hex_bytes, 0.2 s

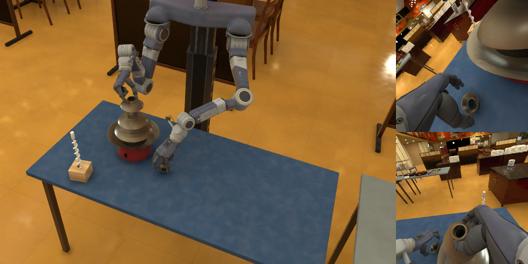R -248 1012 1422, 51 73 -44, -67 2 -74, 23, tips 15 20 124, 15 70 125, 6 45 63, -11 43 56, -22 42 51. L -88 1272 1283, 0 100 0, 77 0 64, 75, tips 15 -2 124, 23 -91 126, 6 -92 125, -10 -40 66, -21 -39 59. Base. Camera 1338, 4 64 77, 100 -6 0

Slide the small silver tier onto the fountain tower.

7677FD8A0800800800EBC80080080080080080080080080080080080080080080080080080080080080038D800800800800800800800800800800800800800800800800800800
